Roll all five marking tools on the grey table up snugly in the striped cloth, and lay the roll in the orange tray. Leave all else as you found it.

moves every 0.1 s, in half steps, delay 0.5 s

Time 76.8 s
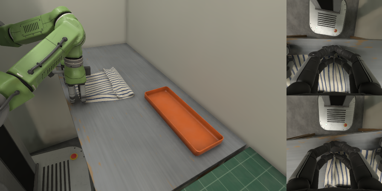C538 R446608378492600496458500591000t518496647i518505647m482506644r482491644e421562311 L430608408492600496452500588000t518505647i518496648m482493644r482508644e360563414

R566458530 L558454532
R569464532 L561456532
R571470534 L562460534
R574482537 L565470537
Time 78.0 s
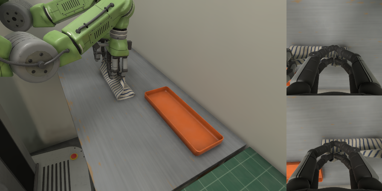C538 R483590396492600496454500589000t518496647i518505647m482506644r482491644e441548341 L463587426491600496455500589000t518505647i518496648m482493644r482508644e395545414

R520538511 L534542517
R511524506 L527540513
Rt500529481i500458468m500467477r500534478 L520538508
R500498494t500514490i500473482m500481489r500520489 L510522504
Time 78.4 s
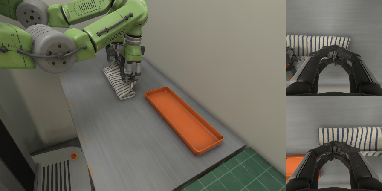C538 R493596401492600495454500589000t518496647i518505647m482506644r482491644e449545348 L474591432491600496455500589000t518505647i518496648m482493644r482508644e407544417

R500496492t500484500i500509498m500512501r500489501 Lt500471480i500543467m500534477r500465477
R500496492t500463501i500534500m500536503r500466503 L497496500t500485489i500527481m500520488r500479488
R501492493t500466501i500536501m500541502r500461502 L496496501t500516500i500490498m500489501r500511501
R503478492t500472500i500535501m500533502r500469502 L496496504t500536500i500467499m500465502r500534502
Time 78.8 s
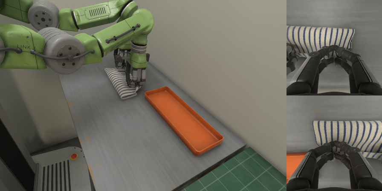C538 R499605404492600496454500589000t518496647i518505647m482506644r482491644e452548350 L483601437491600496455500589000t518505647i518496648m482493644r482508644e414546420

R503462492500498500500m500514500r500486500 L496492507i500459500m500460502r500540502
R497462489500484500500r500497500 L496476507t500527500i500465501m500468501r500532501e503502503
R492470486501468499500 L493462507500502500500m500486499r500514499
R490484484503452500500 L487462504500514500500m500497500r500504500
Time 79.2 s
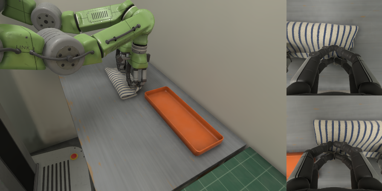C538 R500605403492600496454500589012t518483647i518510646m482514645r482484645e452548350 L484604438492600496455500589000t518505647i518496648m482493644r482508644e415548420

R489492486503440500500 L482470501499530499500
R489498486504434499500 L479484499500548497500
R486502486504434499500 L480494497500560497500r500499500
R484502484504434499500 L479500496500566497500
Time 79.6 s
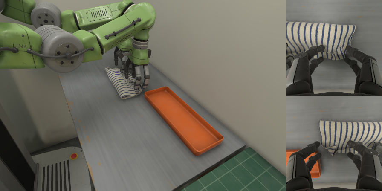C538 R500599402493600496451500587073t518455647i518544647m482546647r482454647e452545349 L484602439492600496455500589061t518540647i518462647m482458647r482542647e415548420

R484502484504434499500 L479502496499568496500
R486502486504434499500 L479502496499566496500
R486502486501434499500 L477502497499566496500
R487502484501434499500 L477502497499566496500
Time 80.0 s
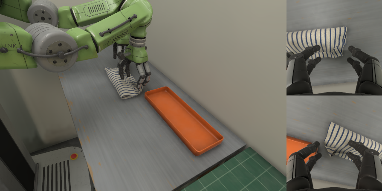C538 R498597399495600496421499561074t518455647i518545647m482545647r482455647e449544346 L481596440493600497473501596073t518544647i518455647m482455647r482546647e412545420

R486502483504434499500 L476502496499566496500e473502493
R486502483504434499500 L476500496500566497500e473506493
R486502486504438499500 L476502496500566497500e475510492
R492502492503460500500 L477502497499566496500e475506492
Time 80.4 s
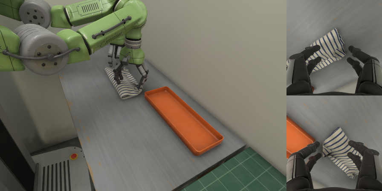C538 R496597396498600498402498518074t518455647i518545647m482545647r482455647e445544342 L477596439495600499520502598073t518544647i518455647m482455647r482545646e407544418

L479502496499562496500e476504493
L486500497500540497500e484502496
Le496502499
hold
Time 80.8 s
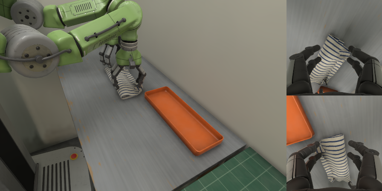C538 R493598393500600499404499471074t518455647i518545647m482545647r482455647e441543338 L472597439498600500563501578073t518544647i518455647m482455647r482545646e401544416

R499498499
hold
hold
hold
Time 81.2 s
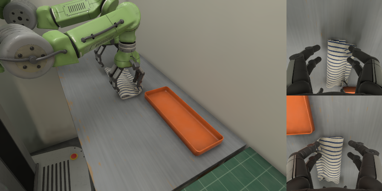C538 R492598392500600500411500454074t518455647i518545647m482545647r482455647e440543336 L468597438500600500589500546073t518544647i518455647m482455647r482545646e396545415

R497498497 L496498499
hold
R499498499
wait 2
R500518500 L506518503
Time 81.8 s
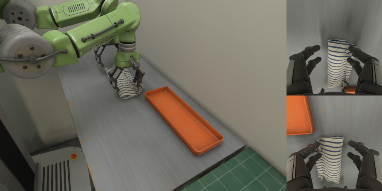C538 R492598392500600500411500454074t518455647i518545647m482545647r482455647e440543336 L468597439500600500589500546073t518545647i518455647m482455647r482545646e395545415

R503536500 L511534506
R501542501 L511540506
R501532501t500503500i500497500m500498500r500503500 L506532503500500500500t500498500i500503500m500503500r500497500
R500528500t500505500i500495500m500496500r500505500 L500530500t500495500i500505500m500505500r500495500
R499524499m500496500 L499526499r500495500
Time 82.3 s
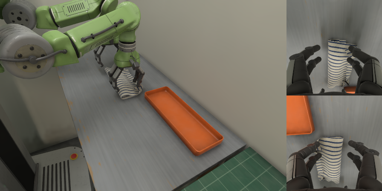C538 R492598392500600500411500454074t518455647i518545647m482545647r482455647e439543336 L468597439500600500589499546073t518545647i518455647m482455647r482545646e395545415

R497514497t500505500i500495500m500496500r500505500 Lt500495500i500505500m500505500r500495500
Rt500505500i500495500m500495500r500505500 L499504499t500495500i500505500m500505500r500495500
Rt500505500i500495500r500505500 Lt500495500i500505500m500505500r500495500
Rt500505500i500495500m500495500r500505500 Lt500495500i500505500m500505500r500495500
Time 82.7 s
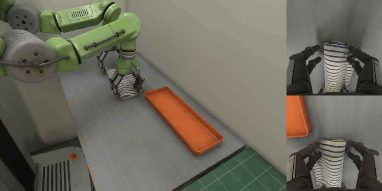C538 R493606393499600500411499455072t518456647i518544647m482545647r482456647e440546337 L470605440500600500589500546072t518544647i518456647m482456647r482544646e397548416

Rt500505500i500495500m500495500r500505500 L499498499t500495500i500505500m500505500r500495500
Rt500505500i500495500m500495500r500505500 Lt500495500i500505500m500505500r500495500
Rt500505500i500495500m500495500r500505500 Lt500495500i500505500m500505500r500495500
Rt500505500i500495500m500495500r500505500 Lt500494500i500505500m500505500r500495500
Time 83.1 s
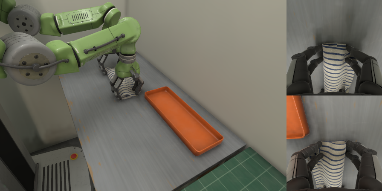C538 R493609393500600500411500454060t518462647i518538647m482540647r482461647e440547336 L470608440500600500589500546059t518537647i518462647m482462647r482538646e397550416

Rt500505500i500495500m500494500r500505500 Lt500494500i500505500m500505500r500495500
Rt500505500i500495500m500494500r500505500 Lt500494500i500505500m500505500r500495500
Rt500505500i500495500m500494500r500505500 Lt500494500i500505500m500505500r500495500
Rt500505500i500495500m500494500r500505500 Lt500494500i500505500m500505500r500495500
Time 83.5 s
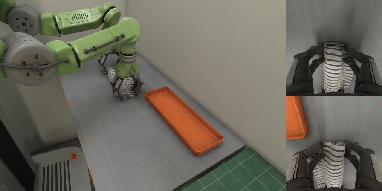C538 R493609393500600500411500454049t518468647i518533647m482535647r482466647e440547336 L470608440500600500589500546048t518531647i518467647m482467647r482533647e397550416

Rt500505500i500495500m500494500r500505500 Lt500494500i500505500m500506500r500495500
Rt500505500i500495500m500494500r500505500 Lt500494500i500505500m500506500r500495500
Rt500505500i500495500m500493499r500505500 Lt500494500i500505500m500506500r500495500
Rt500505500i500495500m500493499r500505500 Lt500494500i500505500m500506500r500494500
